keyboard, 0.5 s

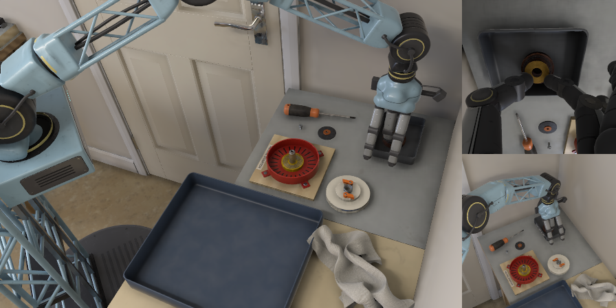R 296 887 830, 0 100 0, -49 0 -87, 15, tips 0 -21 176, 30 106 171, 0 18 178, -30 106 171. Base. Camera 936, -11 74 66, 99 14 0

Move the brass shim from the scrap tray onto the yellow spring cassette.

> a1 r41 x15 index 0 2 -1 ring 0 1 -1
